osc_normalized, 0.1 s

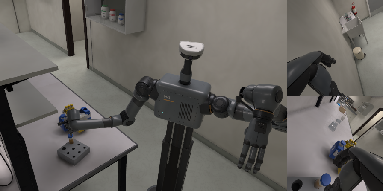R 247 -689 167, -1 -1 -100, -60 -80 1, 60, tips 17 8 124, 27 85 125, 6 85 125, -13 40 66. L 505 337 657, 0 0 -100, -100 0 0, 96, tips 17 13 122, 29 -106 123, 6 -107 125, -18 -107 121. Base. Camera 1189 210 1238, -79 -31 -53, -40 91 6

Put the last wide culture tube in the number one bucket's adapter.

[0.007, 0.004, -0.012, 0.000, 0.000, 0.000, -0.25, 0.000, 0.000, 0.000, 0.000, 0.000, 0.000, 0.000, 0.000, 0.000, 0.000, 0.000, 0.000, 0.000, 0.000, 0.000, 0.000, 0.000, 0.000, -1.00, 0.000, 0.000, 0.000, 0.000, 0.000, 0.000, 0.000, 0.000, 0.000, 0.000, 0.000, 0.000, 0.000, 0.000, 0.000]
